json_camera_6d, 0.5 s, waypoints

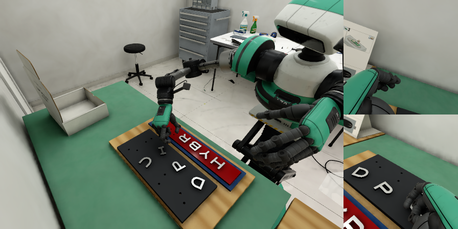R 8 93 696, 38 84 38, -50 53 -68, 29, tips 15 16 107, 16 78 107, 6 43 74, -10 40 66, -22 39 60. L 189 37 383, -74 25 63, 40 -60 70, 96, tips 15 12 123, 21 -106 124, 4 -106 125, -13 -107 122, -28 -104 102. Camera 573, -1 -79 -62
{"right": {"position": [0.008, 0.093, 0.696], "rotation": [0.776, -0.068, -0.628, -0.503, 0.535, -0.679], "gripper": 0.029, "thumb": [0.015, 0.016, 0.107], "index": [0.016, 0.078, 0.107], "middle": [0.006, 0.043, 0.074], "ring": [-0.010, 0.040, 0.066], "little": [-0.022, 0.039, 0.060]}, "left": {"position": [0.189, 0.037, 0.383], "rotation": [-0.547, -0.763, -0.343, 0.396, -0.597, 0.697], "gripper": 0.096, "thumb": [0.015, 0.012, 0.123], "index": [0.021, -0.106, 0.124], "middle": [0.004, -0.106, 0.125], "ring": [-0.013, -0.107, 0.122], "little": [-0.028, -0.104, 0.102]}}

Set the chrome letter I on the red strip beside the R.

{"right": {"position": [-0.038, 0.104, 0.681], "rotation": [0.900, -0.378, -0.218, 0.066, 0.612, -0.788], "gripper": 0.030, "thumb": [0.015, 0.016, 0.106], "index": [0.016, 0.078, 0.107], "middle": [0.006, 0.043, 0.074], "ring": [-0.010, 0.040, 0.066], "little": [-0.021, 0.039, 0.059]}, "left": {"position": [0.189, 0.037, 0.383], "rotation": [-0.547, -0.764, -0.343, 0.397, -0.597, 0.697], "gripper": 0.096, "thumb": [0.015, 0.012, 0.123], "index": [0.021, -0.106, 0.124], "middle": [0.004, -0.106, 0.125], "ring": [-0.013, -0.107, 0.122], "little": [-0.028, -0.104, 0.102]}}
